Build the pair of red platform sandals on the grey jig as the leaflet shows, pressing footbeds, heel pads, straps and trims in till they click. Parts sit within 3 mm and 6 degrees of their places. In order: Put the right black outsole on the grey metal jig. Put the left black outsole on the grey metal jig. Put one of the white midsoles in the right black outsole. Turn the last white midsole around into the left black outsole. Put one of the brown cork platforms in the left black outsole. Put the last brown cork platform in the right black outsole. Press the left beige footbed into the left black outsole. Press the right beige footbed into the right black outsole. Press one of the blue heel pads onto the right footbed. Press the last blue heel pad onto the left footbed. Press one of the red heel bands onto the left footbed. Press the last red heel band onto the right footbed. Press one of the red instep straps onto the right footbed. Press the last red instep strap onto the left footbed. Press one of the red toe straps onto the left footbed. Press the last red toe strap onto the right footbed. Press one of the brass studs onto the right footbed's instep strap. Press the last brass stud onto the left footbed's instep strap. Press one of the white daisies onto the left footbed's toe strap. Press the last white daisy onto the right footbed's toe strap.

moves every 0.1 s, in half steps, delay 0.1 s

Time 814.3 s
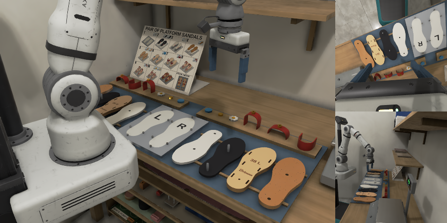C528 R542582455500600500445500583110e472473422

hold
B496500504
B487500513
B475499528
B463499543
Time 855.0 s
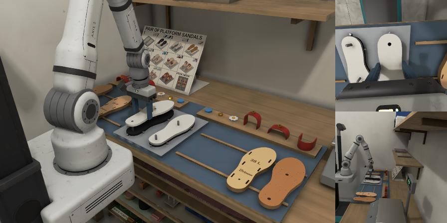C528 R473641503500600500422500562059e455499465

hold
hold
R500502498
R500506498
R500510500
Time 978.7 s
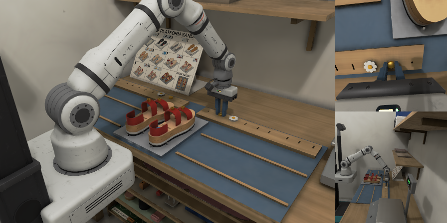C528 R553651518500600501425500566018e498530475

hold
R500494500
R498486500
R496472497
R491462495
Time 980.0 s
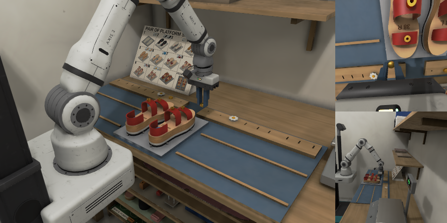C528 R530631505501600501425500566017e481508463

R420460454500502502500
R420462454
R424470454
R430478457
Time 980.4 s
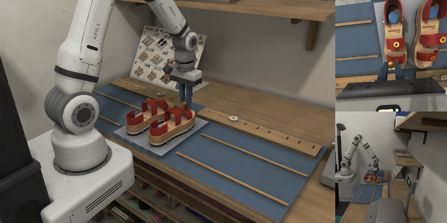C528 R513623495501600501425500566017e467498453

R446490468
R465498479
R483502489
hold
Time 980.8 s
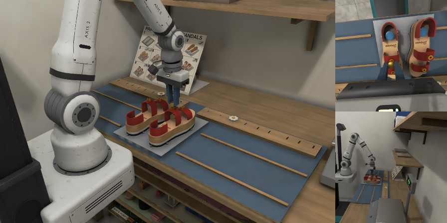C528 R503622489500600501425500566017e459493446

hold
hold
R500494500
R500488500
R500478500500500498500
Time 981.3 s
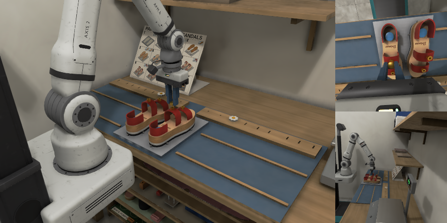C528 R502621489500600501425500566017e458493446

R498472500502500498500
R496474497507500495500
R497484495512500490500
R495496493517500484500
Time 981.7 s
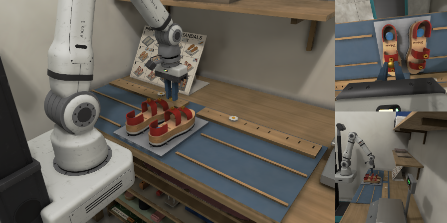C528 R502616489503600504425500566017e454492442

R493504493521500481500
R493512493523500481500
R493514495523500483500
R494514497516500486500
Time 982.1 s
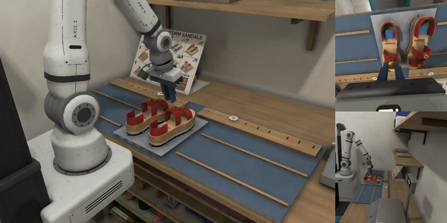C528 R501618488516597519425500566017e449490436

R497510495510500489500
R498506498505500495500
hold
hold
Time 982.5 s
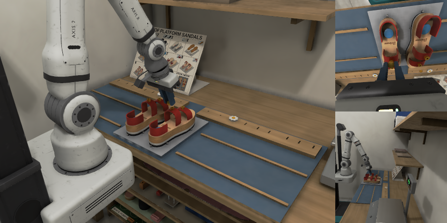C528 R500619487522594525425500566017e447489434

hold
R500502500
R500504500
R500508500
R498508500
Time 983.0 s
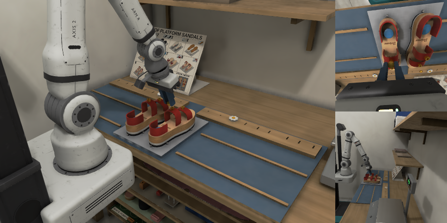C528 R500620487522594525425500566017e448489435

R498510500
R500510500
R500510500
R500508500
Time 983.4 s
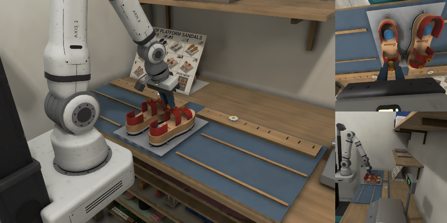C528 R500622487522594525425500566017e449490436

R500506500
hold
hold
hold
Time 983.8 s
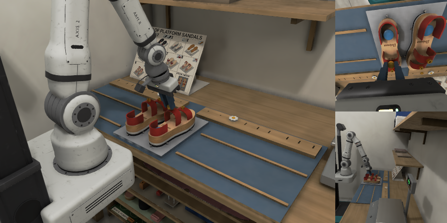C528 R500623487522594525425500566017e450490438

R500502500
R500504500
R500506500
R500506500
hold
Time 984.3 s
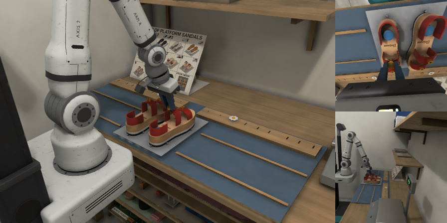C528 R500624487522594525425500566017e451490438

hold
hold
hold
R500492500
R500484500
